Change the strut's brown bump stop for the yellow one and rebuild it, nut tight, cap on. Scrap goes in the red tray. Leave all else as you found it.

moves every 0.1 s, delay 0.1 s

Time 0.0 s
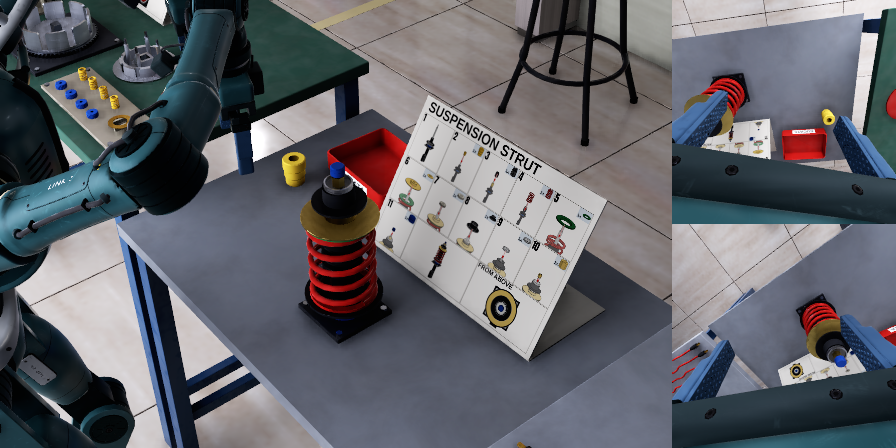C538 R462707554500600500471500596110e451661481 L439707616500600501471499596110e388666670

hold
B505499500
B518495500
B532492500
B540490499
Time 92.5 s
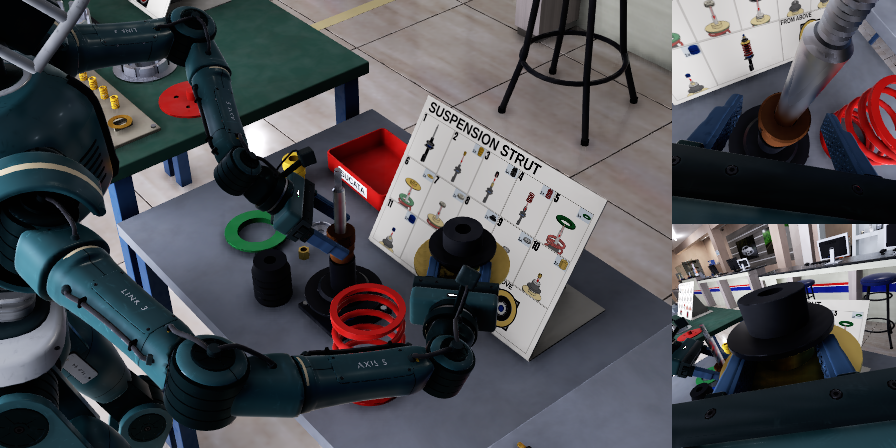C538 R540734527519500598598500481054e461712449 L498777588577564498497500400082e431717656

L500500500500500500460
L499499500500500500460
L499499500500500500467
hold
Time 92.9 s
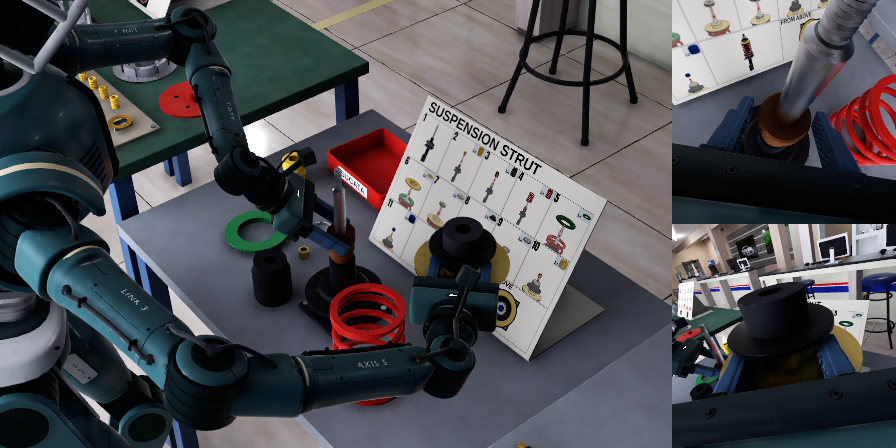C538 R540734527519500598598500481054e461712449 L498777588577564498497500400057e431717656

hold
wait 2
L499499500
L499490500
L500477500
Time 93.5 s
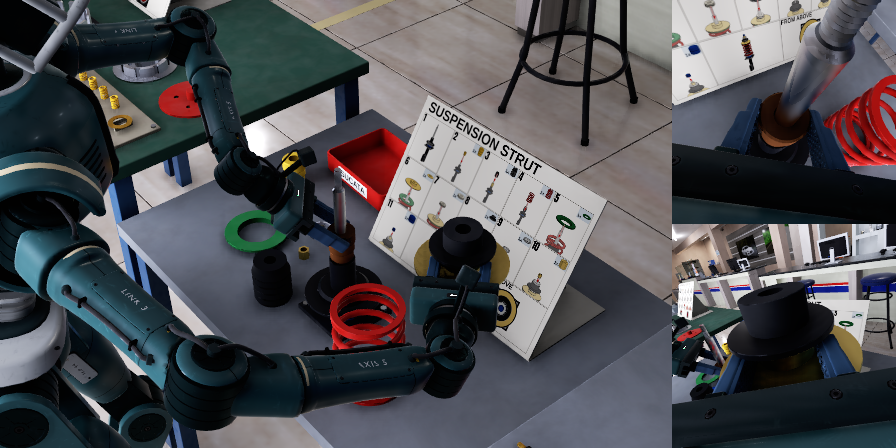C538 R540734527519500598598500481054e461712449 L498777588577564498497500400046e431717656

L500462501e502473505
L500453501e501468506
L500448500
L500446500
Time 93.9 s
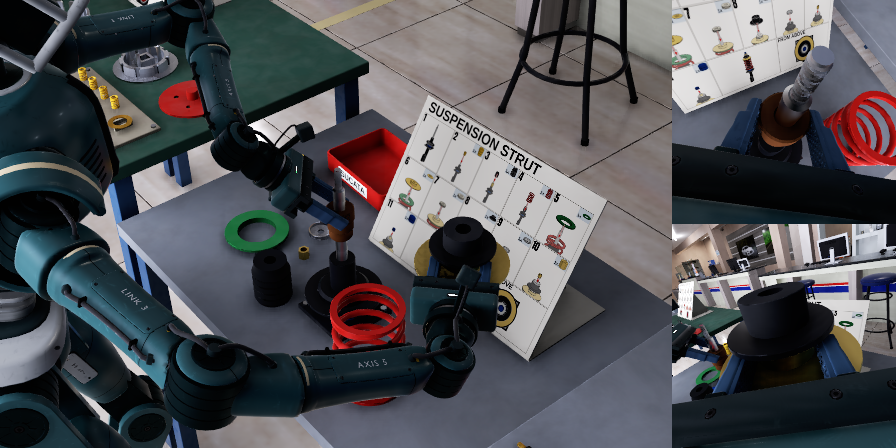C538 R540734527519500598598500481054e461712449 L498762588577564498497500400046e431707658

L500446501
L500447501
L500453501
L500461502
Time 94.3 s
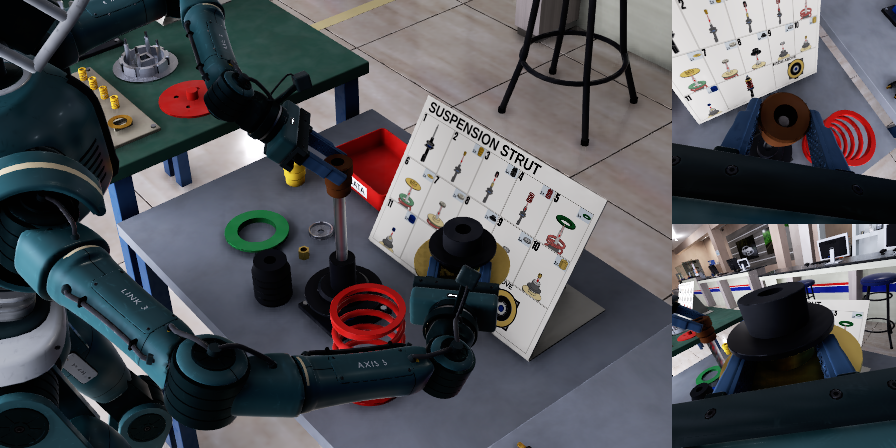C538 R540734527519500598598500481054e461712449 L498739588577564498497500400046e430694660

L501473509500498500500
L503486520500496500500
L504502532500494500500
L505514542500493500500
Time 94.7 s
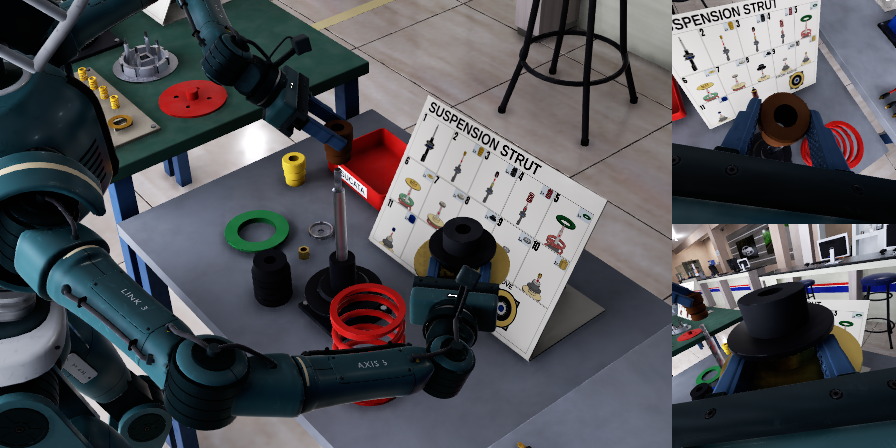C538 R540734526519500598598500481054e461712449 L499727593576564500500500400046e427687662

L506522547500492500500
L506525547500491499500
L506527547500490500500
L505528546500491500500
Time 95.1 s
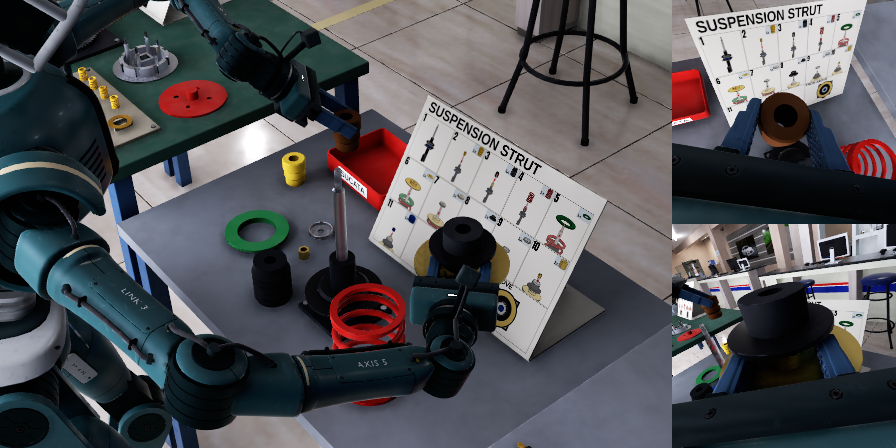C538 R540734527519500598598500481054e461712449 L503735612576564509512500401046e420693670

L505529545501491500500e486512511
L505530544500491500500e487510508
L505530544500491500500
L505531545500491500500
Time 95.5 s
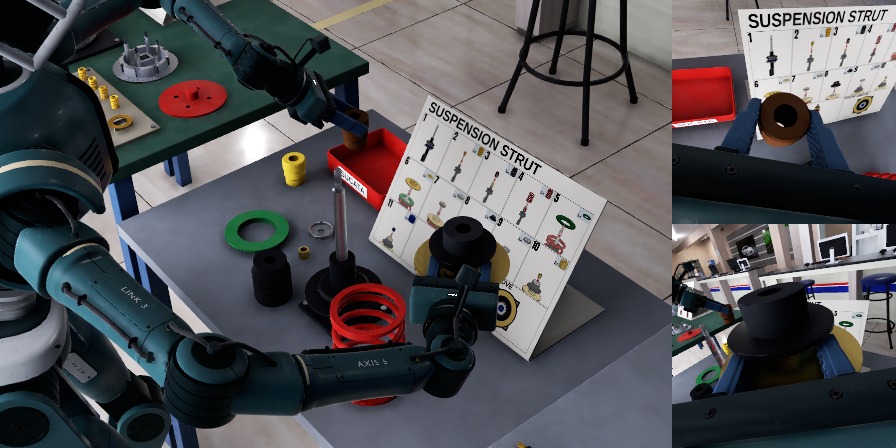C538 R540734527519500598598500481054e461712449 L506748631574564519525500403046e414698675

L505530543500492500500
L504531544500492500500
L504532544501491499500
L505532543501491499500
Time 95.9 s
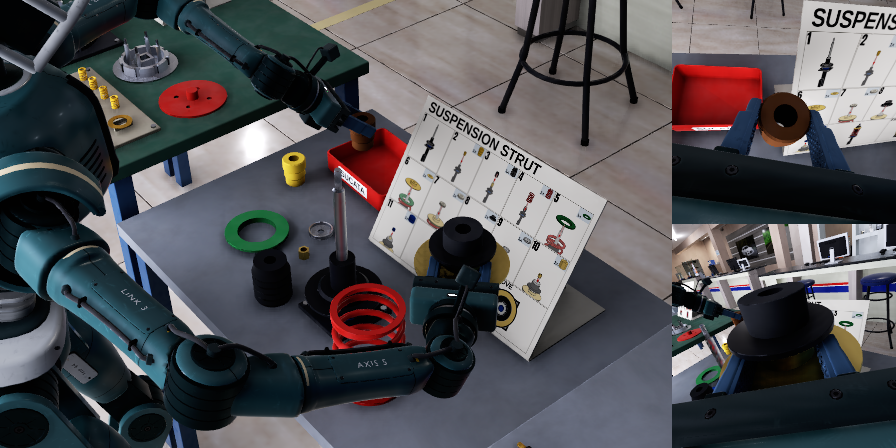C538 R540734527519500598598500481054e461712449 L509762651571565528537500407046e411704677

L505533542500491500500
L505532541500491500500
L504532541500491500500
L504533541500492500500
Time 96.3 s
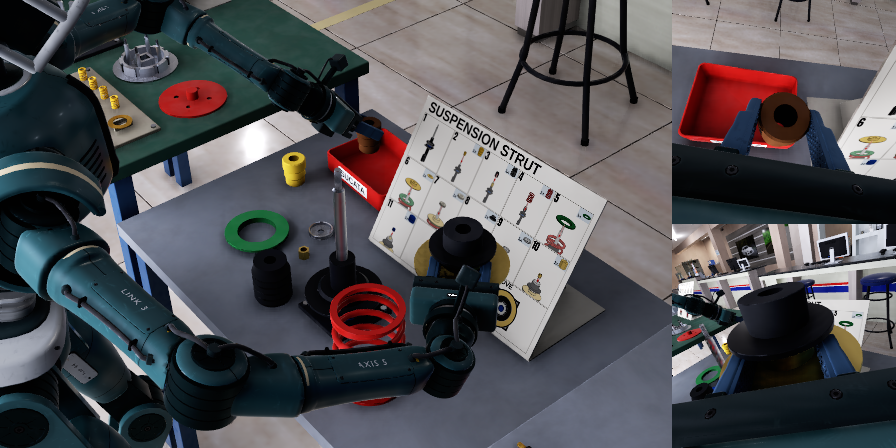C538 R540734527519500598598500481054e461712449 L512776669567564538550500413046e411711675

L503530535500493500500
L502524527500494500500
L502514515500496500500
L500505505
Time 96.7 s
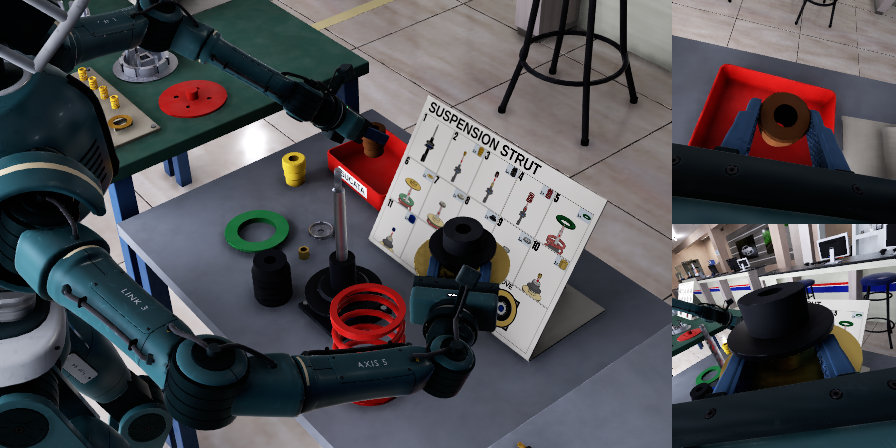C538 R540734527519500598598500481054e461712449 L514789684562565545559500419046e414718672

L499500500
hold
hold
L500508501
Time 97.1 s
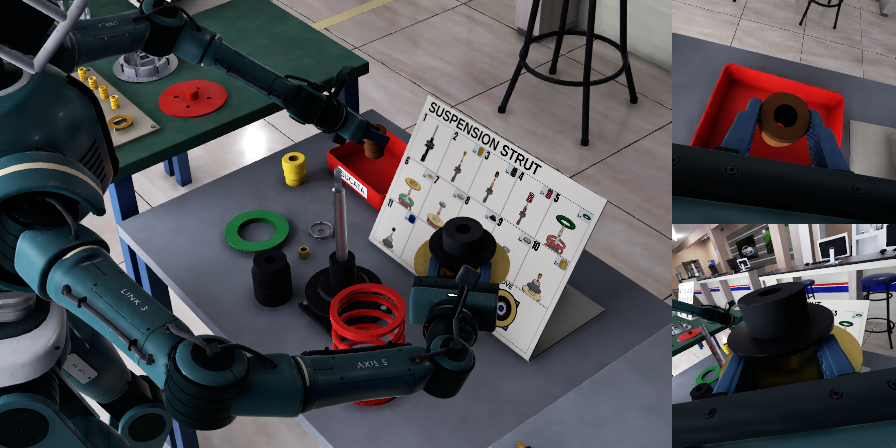C538 R540734527519500598598500481054e461712449 L515791686561565546560500420046e415719671

L501519502
L501528501
L501532500
L500528500
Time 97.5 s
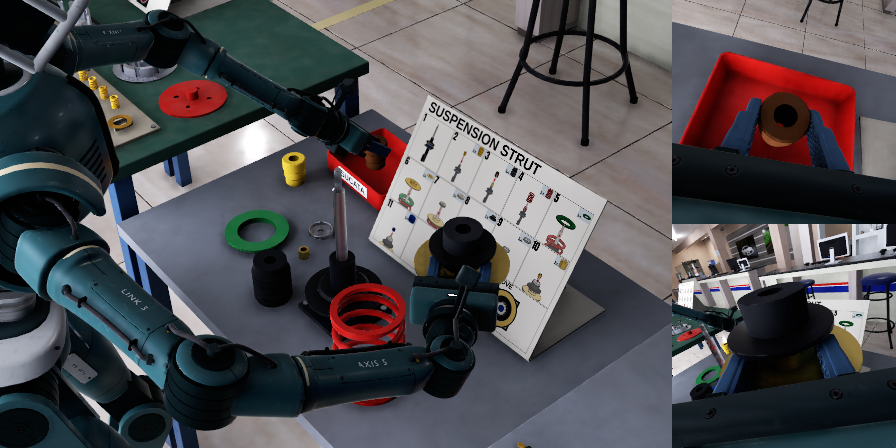C538 R540734527519500598598500481054e461712449 L515800686561565546560500420046e417724668

L499520500
L499510500
hold
L499502500500500500500
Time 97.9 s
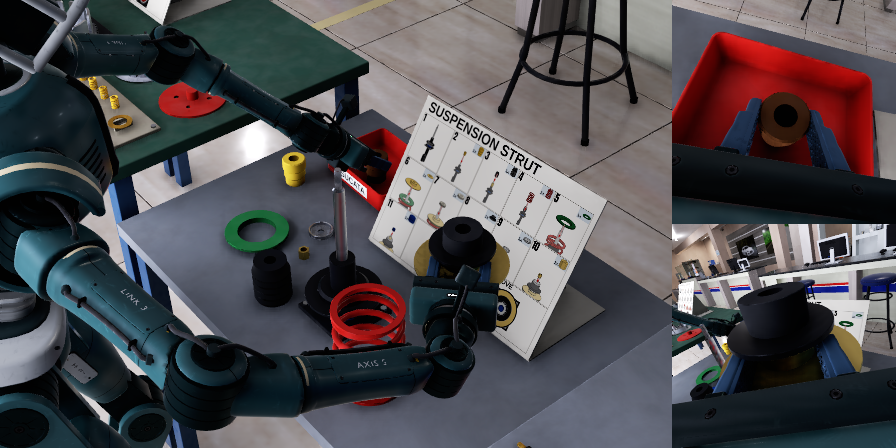C538 R540734526519500598598500481054e461712449 L515807686562564546560500420046e419729663

hold
hold
L499503500500500501528
hold
L500500500
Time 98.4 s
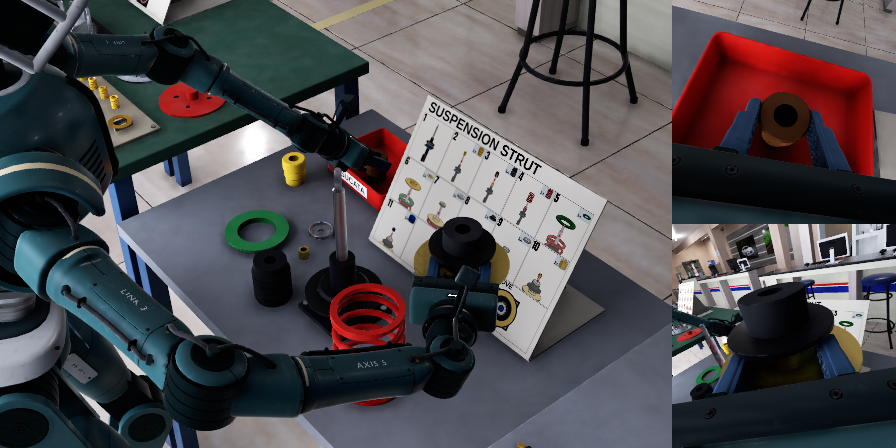C538 R540734526519500598598500481054e461712449 L515807686561564546560500420052e419730663

hold
hold
hold
hold
L497490499
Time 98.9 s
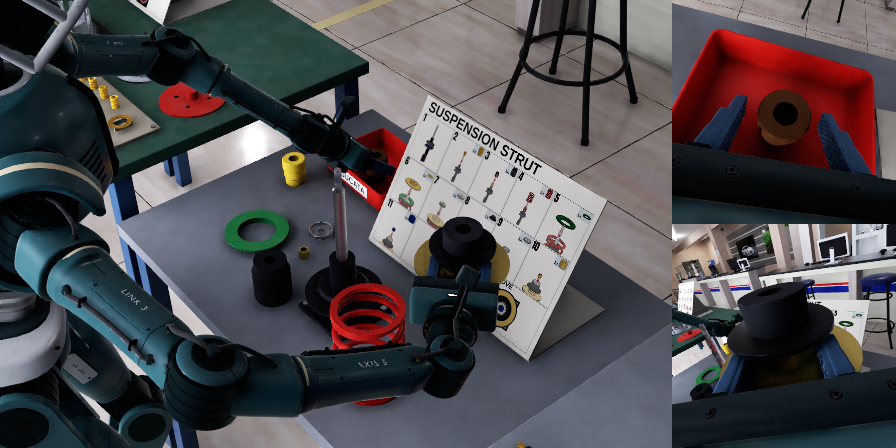C538 R540734527519500598598500481054e461712449 L515807686561565546560500420074e419730663

L494479496e494484514
L491469494
L488463492
L479466492500498499500
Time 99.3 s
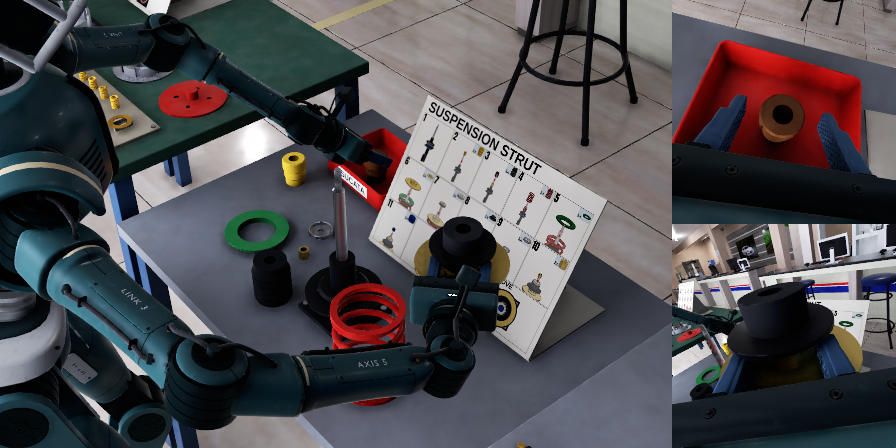C538 R540734527519500598598500481054e461712449 L513800685561564546560500420074e416724668

L468473493
L458483495500497500500
L452492496500497500500
L449501497500497500500
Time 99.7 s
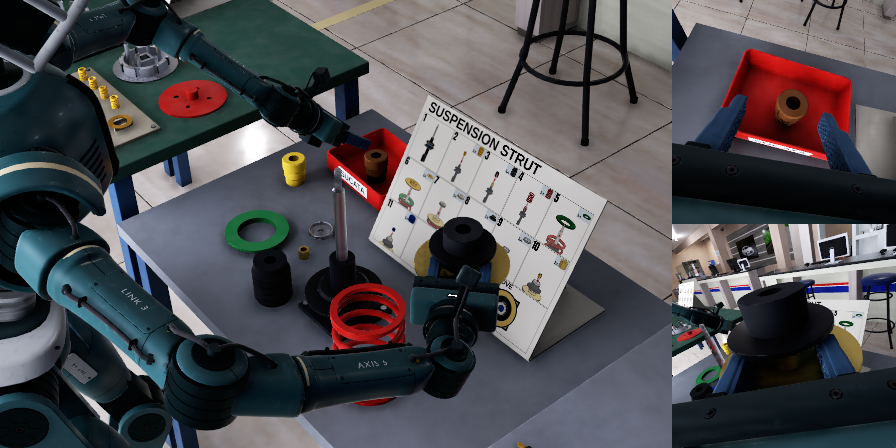C538 R540734527519500598598500481054e461712449 L500788682560564548562500422074e404717678

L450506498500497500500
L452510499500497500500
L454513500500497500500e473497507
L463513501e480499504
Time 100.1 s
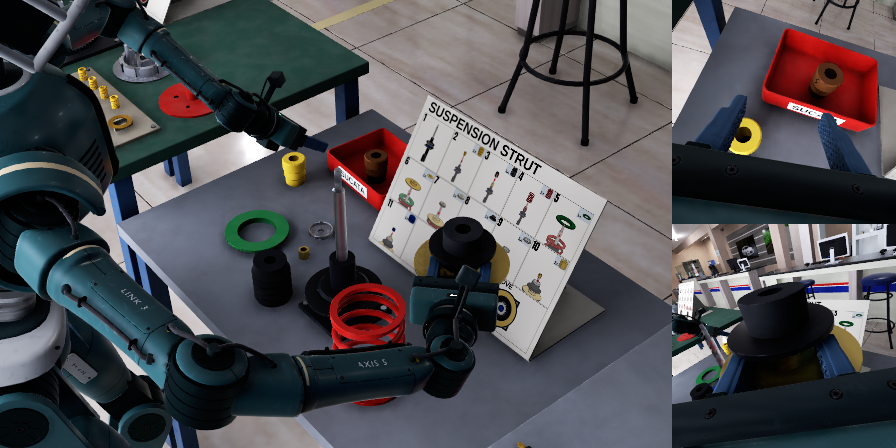C538 R540734527519500598598500481054e461712449 L479790681558564550566500425074e389716684

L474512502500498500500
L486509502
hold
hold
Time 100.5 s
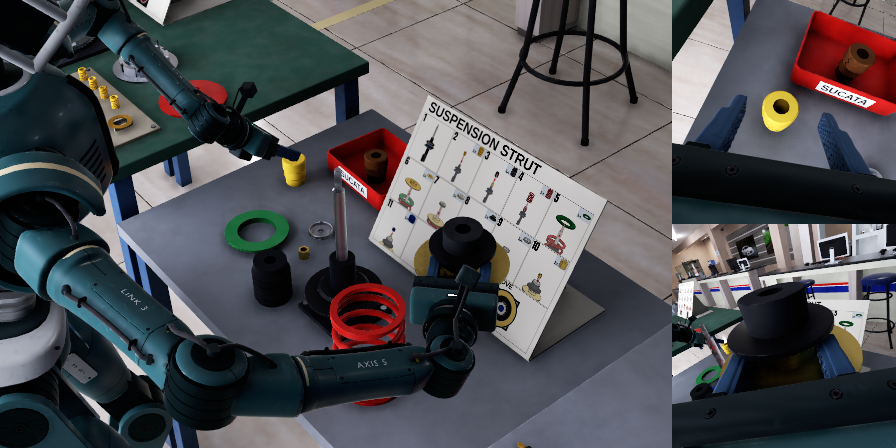C538 R540734527519500598598500481054e461712449 L467795682556564552568500426074e383716685

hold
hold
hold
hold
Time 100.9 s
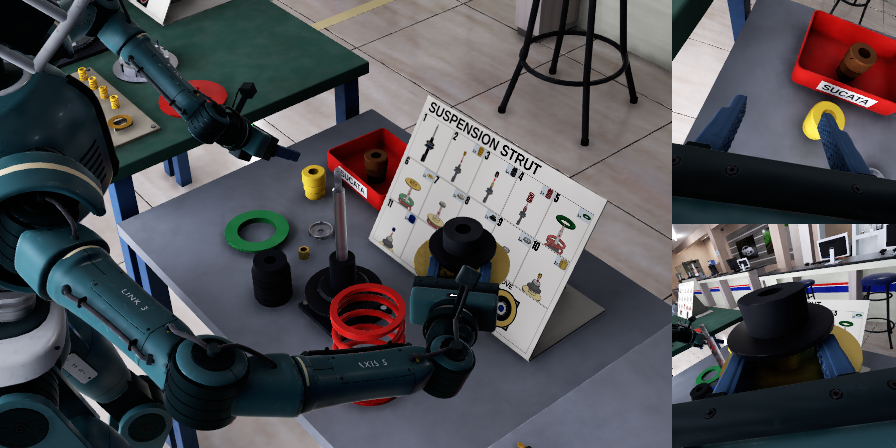C538 R540734527519500598598500481054e461712449 L467795682556564552568500426074e383716685

hold
L501500498
L509501491
L519503483
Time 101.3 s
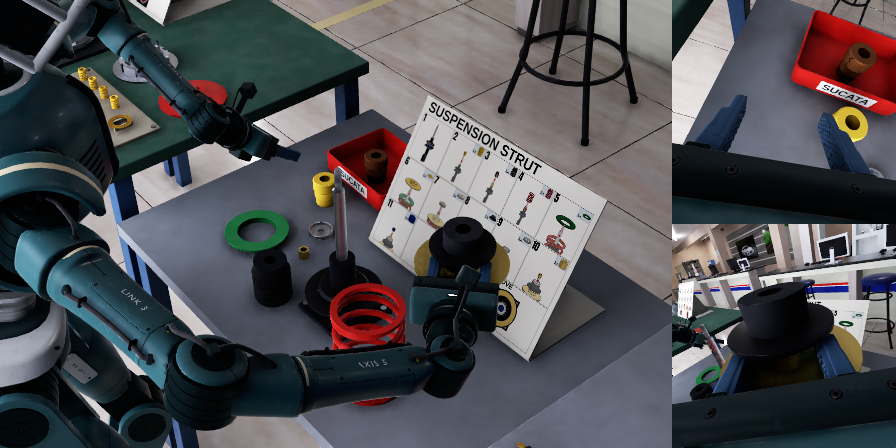C538 R540734527519500598598500481054e461712449 L467795682556564552568500426074e383716685

L525505478
L525507479
L521513489
L516521500
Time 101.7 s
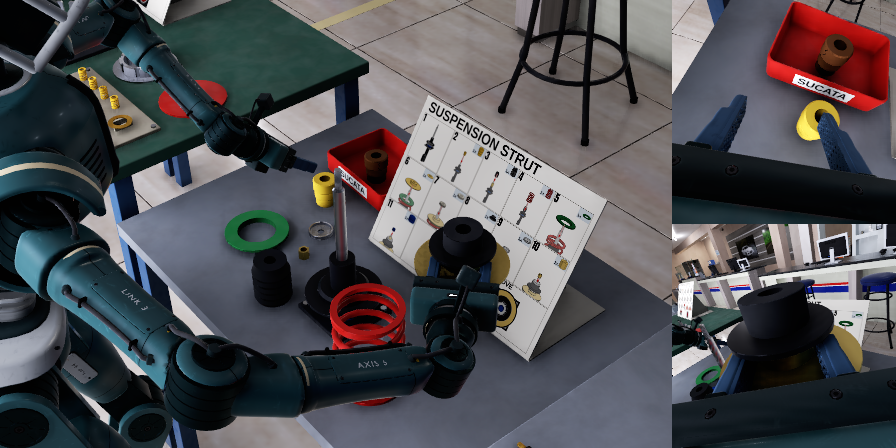C538 R540734527519500598598500481054e461712449 L477797674556564552568500426074e394720681

L512525507
L509523509
L501521506
L495521503
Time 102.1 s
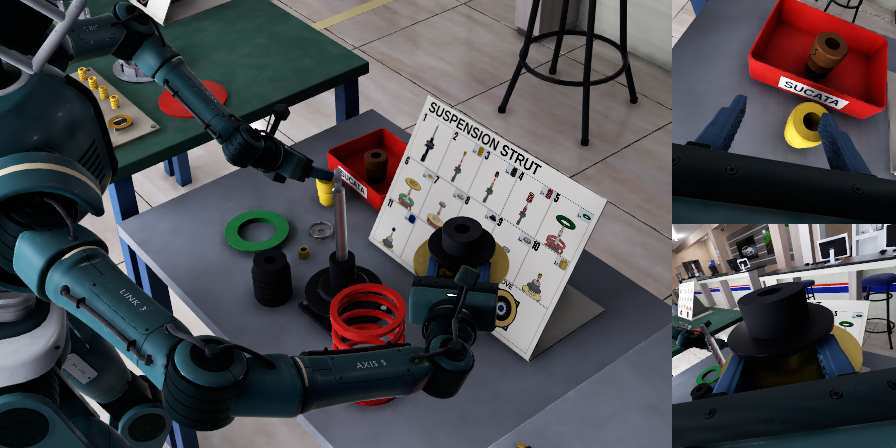C538 R539734526519500598598500481054e461712449 L484803675559562552568498427074e399725678

hold
hold
L493509502
L493499502
